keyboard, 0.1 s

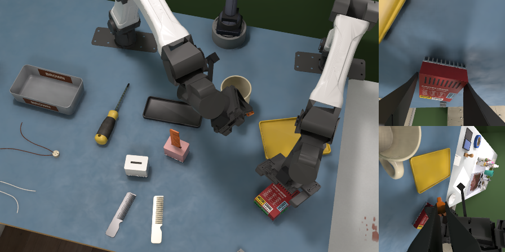R 117 1011 610, 75 65 -8, 65 -72 22, 12. L 215 1140 460, -33 89 -31, 67 -1 -75, 75. Camera 2070, -2 87 49, 100 2 0

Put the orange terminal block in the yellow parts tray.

R> d10 f7 s1 k2 j3 x10 L> d5 r18 w3
